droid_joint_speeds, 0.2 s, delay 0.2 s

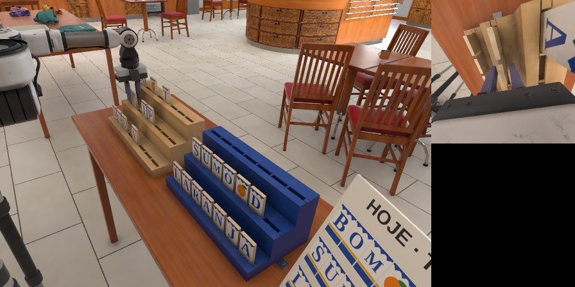R joints -91 95 92 97 86 88 84, 629 360 134, 0 0 -100, 100 0 0, 26. Torso joints 660. Base. Camera 269 -709 592, 49 69 -52, 82 -57 2

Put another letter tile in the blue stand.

[0.00, 0.00, 0.01, 0.00, 0.01, 0.00, 0.00, 0.97, 0.000, 0.000, 0.000, 0.00]
